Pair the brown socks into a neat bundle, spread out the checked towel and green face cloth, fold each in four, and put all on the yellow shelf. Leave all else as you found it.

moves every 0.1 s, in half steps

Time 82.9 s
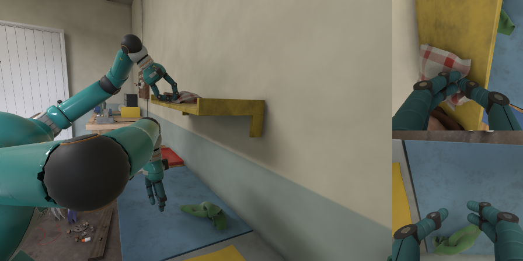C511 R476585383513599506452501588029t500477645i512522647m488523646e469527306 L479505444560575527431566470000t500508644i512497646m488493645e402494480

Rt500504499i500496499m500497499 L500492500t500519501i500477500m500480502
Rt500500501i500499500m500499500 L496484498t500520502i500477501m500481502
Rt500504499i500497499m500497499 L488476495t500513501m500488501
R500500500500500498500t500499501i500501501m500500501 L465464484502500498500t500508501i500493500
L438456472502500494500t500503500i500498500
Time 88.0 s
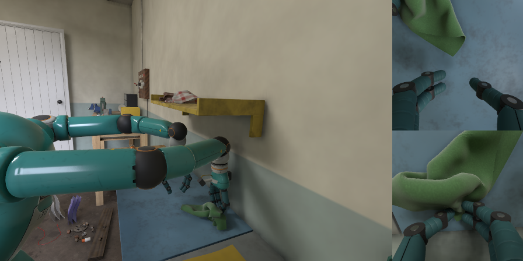C511 R529603408507600503463500593008t500488646i512513647m488513647e476543351 L486595426500600500413500452038t500528645i512473647m488473647e425538467

Rt500506500i500494500m500494500
Rt500506500i500494500m500494500
Rt500506500i500494500m500494500
Rt500506500i500494500m500494500
Rt500505499i500493499m500494499
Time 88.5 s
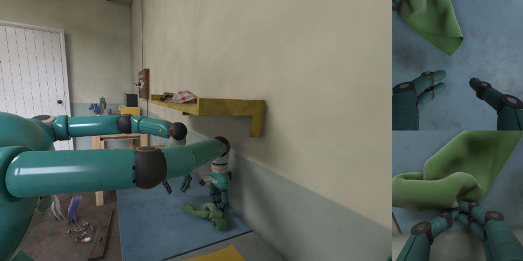C511 R529603408507600503463500593000t500494647i512508648m488505647e476543351 L486595426500600500413500452038t500528645i512473647m488473647e425538467

Rt500505499i500492499m500494499
Rt500507497i500493497m500495498
Rt500513494i500489495m500492496
Rt500517491i500486493m500489494
Rm500490495
hold
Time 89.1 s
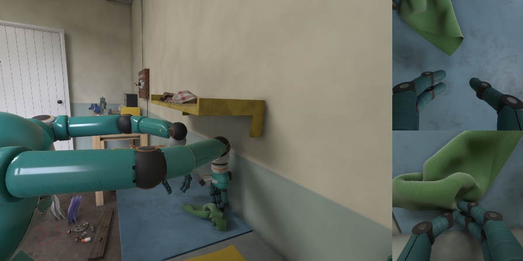C511 R529603408507600503463500593000t500496646i512507648m488500645e476543351 L486595426500600500413500452038t500528645i512473647m488473647e425538467

hold
hold
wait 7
R500496500500502496500
R498486500503504492500e502480476
R492470495509508487500e506472448
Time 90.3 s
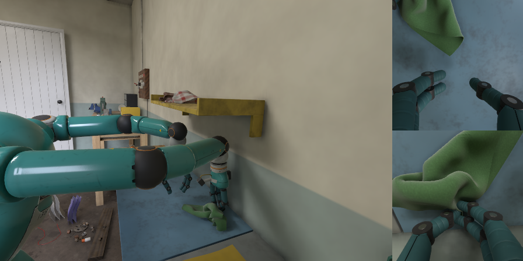C511 R529602408510599503464500593000t500496646i512507648m488499645e476541349 L487595426500600500413500452038t500528645i512473647m488473647e425538467

R485454487513514481500
R476448474518522477500
R467444462522528475500
R459446453524532476500
R461458457521528479500
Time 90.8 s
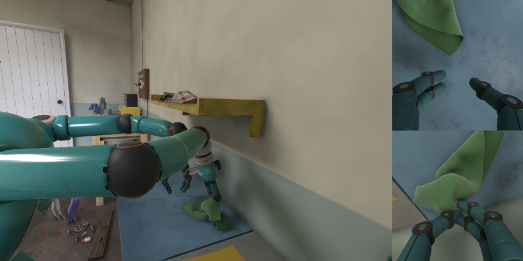C511 R522588401533593515484490598000t500497646i512507648m488499645e476533323 L486595426500600500413500452038t500528645i512473647m488473647e425538467

R468470468517522483500
R481482481511512491500
hold
hold
hold
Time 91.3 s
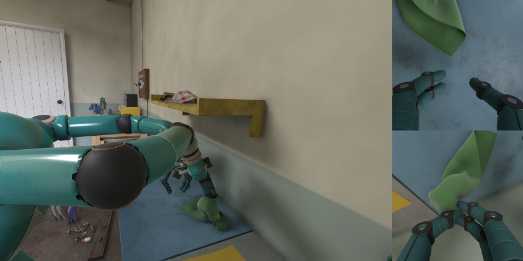C511 R518584396542589519493483598000t500497646i512507648m488499645e473531314 L486595426500600500413500451038t500528645i512473647m488473647e425538467

hold
hold
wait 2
R485498483502510504500
R467496462505520508500
R446494436507534520500
